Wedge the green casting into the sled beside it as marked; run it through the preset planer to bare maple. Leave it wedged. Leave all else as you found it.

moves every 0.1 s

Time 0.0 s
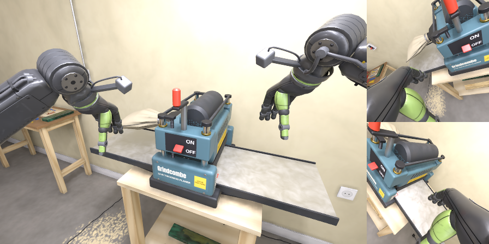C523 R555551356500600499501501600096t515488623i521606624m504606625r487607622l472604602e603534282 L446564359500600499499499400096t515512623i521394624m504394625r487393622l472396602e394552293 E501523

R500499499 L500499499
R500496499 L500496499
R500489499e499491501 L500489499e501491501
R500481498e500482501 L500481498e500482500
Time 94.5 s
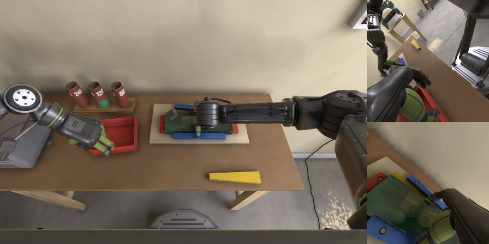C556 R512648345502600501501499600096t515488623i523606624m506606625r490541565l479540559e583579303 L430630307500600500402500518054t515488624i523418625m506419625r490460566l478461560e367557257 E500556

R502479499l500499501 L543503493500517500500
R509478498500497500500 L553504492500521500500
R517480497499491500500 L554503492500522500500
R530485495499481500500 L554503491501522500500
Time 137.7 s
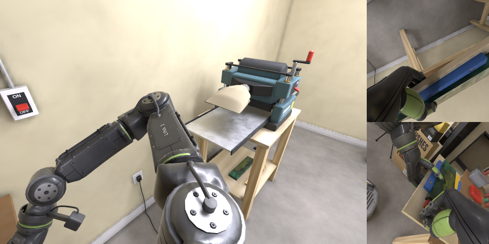C530 R417630289500600500457500410000t514544620i525547625m504550626r490542558l479541553e480558357 L402631256410488542511401496030t516473624i522428626m504427626r487427622l472430609e416604174 E420530

Rr500499502 B454444537
Rl500500501 B455446537
B457448536
B458450534
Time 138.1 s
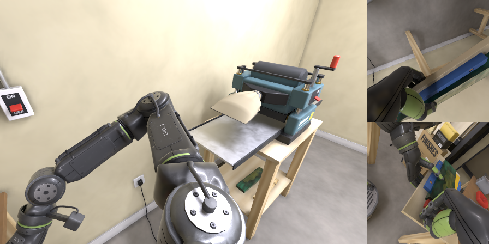C530 R417630289500600500457500410000t514544620i525547625m504550626r490541560l478540554e479558357 L402631256410488542511401496030t516473624i522428626m504427626r487427622l472430609e415604173 E420530

B460453531
Ll501503500 B463455530
Ri501503501 Lr500505499 B466459528
B468463526
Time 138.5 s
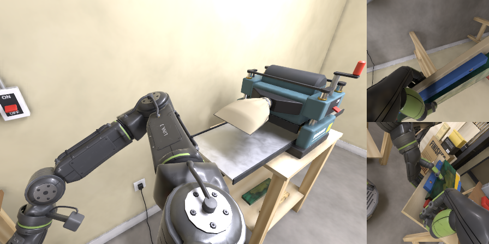C530 R416630289500600500457500410000t514544620i525547625m504550626r490541560l478540554e479558356 L402631256410488542511401496030t516473624i522428626m504427626r487427622l473430609e415604173 E420530

Rt499497501 B471467522
B476471519
B480476516
Ll500503500 B484481513
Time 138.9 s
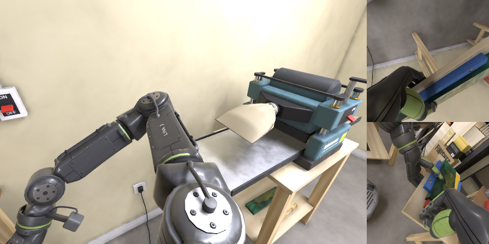C530 R416630288500600500457500410000t513544620i525547625m504550626r490541560l478540554e479558356 L402631256410488542511401496030t516473624i522428626m504427626r487427622l473430609e415604173 E420530

B487486510
B492491507
B496496503
B498499501
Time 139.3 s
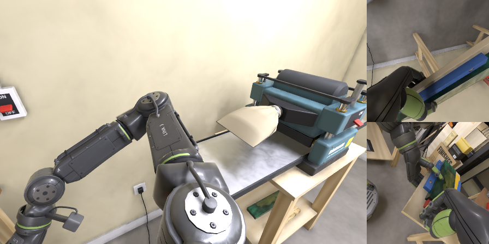C530 R416630288500600500457500410000t513543620i525547625m504550626r490541560l478540554e479558356 L402631256410488542511401496030t515473624i522428626m504427626r487427622l472429610e415604173 E420530

B496500500
B492499501
Ri501502501 B488499502
B484499503
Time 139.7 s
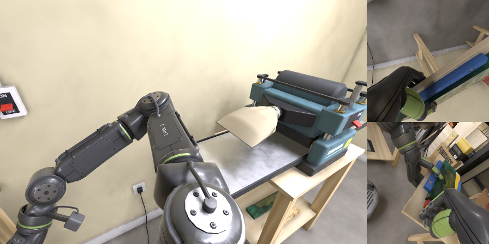C530 R418630289500600500457500410000t513543620i525547625m504550626r490541560l478540554e481558357 L403631256410488542511401496030t516473624i522428626m504427626r487427622l472430610e417604174 E420530

B480499503
B477498503
Ri500502501 B474498503
B470498504
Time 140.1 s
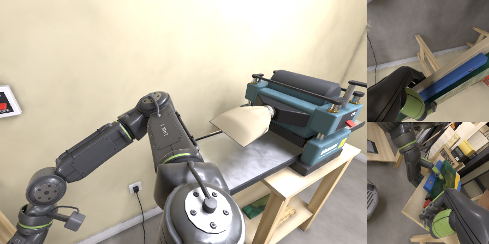C530 R417630289500600500457500410000t513543620i525547625m504550626r490541560l478540554e480558357 L403631256410488542511401496030t516473624i522428626m504427626r487427622l472430610e416604174 E420530

B467498505
Ll501503499 B463498505
B460498505
B457497506
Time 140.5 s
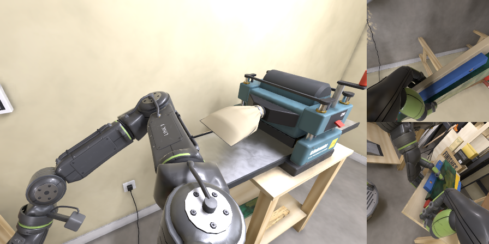C530 R417630289500600500457500410000t513543620i524547625m504550626r490541560l478540554e481558357 L403631256410488542511401496030t515473624i522428626m504427626r487427622l473430609e416604174 E420530

Ll500502500 B454497507
Rm500501500 B451497507
B448497507
B445496508
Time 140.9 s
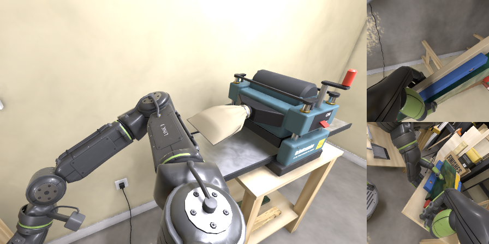C530 R417630289500600500457500410000t513543620i524547625m504550626r490541560l478540554e481558357 L403631256410488542511401496030t515473624i522428626m504427626r487427622l472429609e417604174 E420530

B443496508
B441496508
B438496509
B436495509
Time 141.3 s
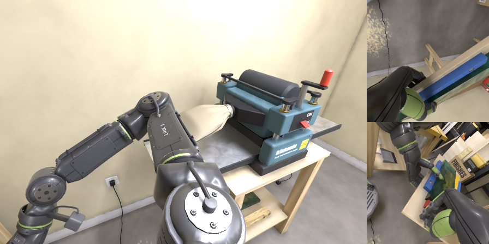C530 R417630289500600500457500410000t513543620i524547625m504550626r490541560l478540554e481558357 L403631256410488542511401496030t515473624i522428626m504427626r487427622l472429609e416604174 E420530

B434495509
B432495509
B431496510
B429495510
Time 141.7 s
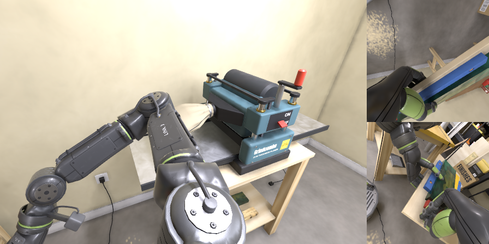C530 R417630289500600500457500410000t513543620i524547625m504550626r490541560l478540554e480558357 L403631256410488542511401496030t515473624i522428626m504427626r487427622l472429609e416604174 E420530

B427495511
B427495511
B426495510
B424495510
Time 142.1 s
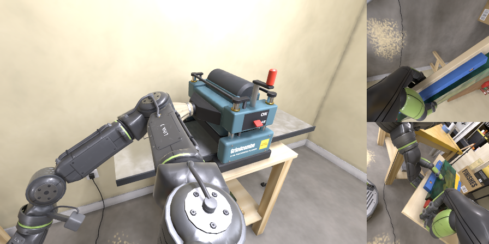C530 R417630289500600500457500410000t513543620i524547625m504550626r490541560l478540554e480558357 L403631256410488542511401496030t515473624i522428626m504427626r487427622l472429609e416604174 E420530

B424495511
B424494511
B423494511
B423495511
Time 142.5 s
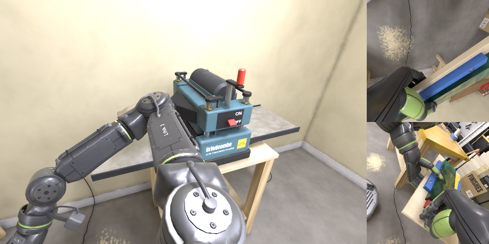C530 R417630289500600500457500410000t513543620i524547625m504550626r490541560l478540554e480558357 L403631256410488542511401496030t515473624i522428626m504427626r487427622l472429609e416604174 E420530

Rt499498501 B424495511
B424495510
Ri500501500 B424495510
B425495511
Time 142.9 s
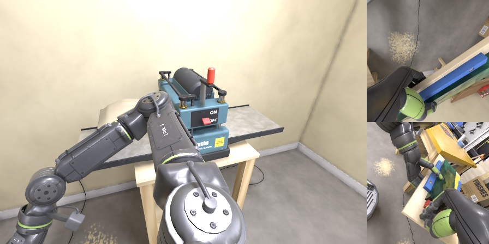C530 R417630289500600500457500410000t513543621i524547625m504550626r490541560l478540554e480558357 L402631256410488542511401496030t515473624i522428626m504427626r487427622l472429609e416604174 E420530

B426494511
B426495510
B427495510
B429495510
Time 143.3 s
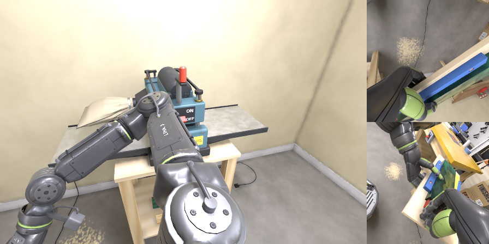C530 R417630289500600500457500410000t513543621i524548625m504550626r490541560l478540554e480558357 L402631256410488542511401496030t515473624i522428626m504427626r487427622l472429609e416604174 E420530

B431495510
B432495510
B434495509
Rm500501501 B436496509
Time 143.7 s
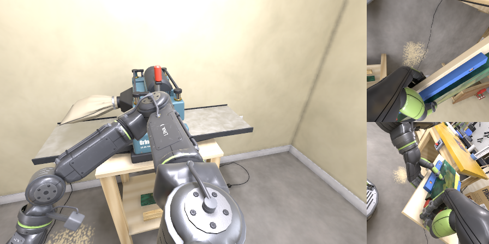C530 R417630289500600500457500410000t513543621i524548625m504550626r490541560l478540554e480558357 L402631256410488542511401496030t515473624i522428626m504427626r487427622l472429609e416604174 E420530

B438496509
B440496509
B443496508
B445497507
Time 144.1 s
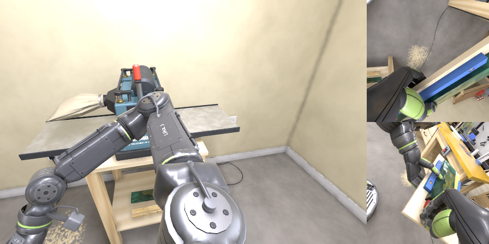C530 R417630289500600500457500410000t513543621i524548625m504550626r490541560l478540554e479558357 L402631256410488542511401496030t515473624i522428626m504427626r487427622l472429609e415604174 E420530

B447497507
Rt500497501 B451497507
B454496507
B457497506
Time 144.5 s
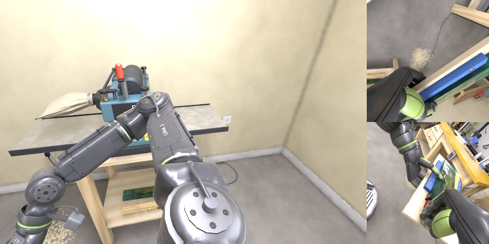C530 R417630289500600500457500410000t513543621i524548624m504550626r490541560l478540554e479558357 L402631256410488542511401496030t515473624i522428626m504427626r487427622l472429609e415604174 E420530

B460497506
B463498505
B467498505
B470498504
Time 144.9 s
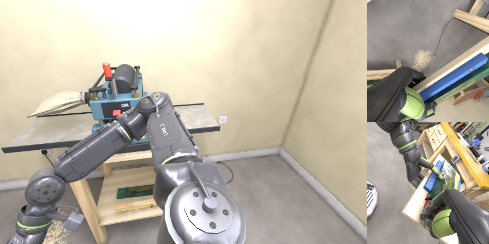C530 R417630289500600500457500410000t513543621i524548624m504550626r490541560l478540554e479558357 L402631256410488542511401496030t515473624i522428626m504427626r487427622l472429609e415604174 E420530

B473498504
B477499503
B481499503
B484499502
